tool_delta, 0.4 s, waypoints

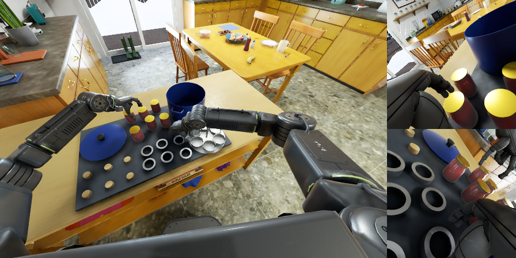R -72 532 366, 0 100 0, -91 0 41, 66, tips 13 0 105, 20 78 106, 5 79 105, -8 33 56, -18 33 50. L -285 466 480, 24 97 11, -23 16 -96, 67, tips 13 0 105, 20 -79 105, 5 -79 105, -8 -34 55, -18 -32 50. Base. Camera 583, 0 79 62, 100 0 0

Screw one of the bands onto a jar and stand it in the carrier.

R500500500500500500499t500500500i500500500m500501500r500500500l500500500 L506543494526528454499t500500500i500500500m500500500l500500500 B500500500
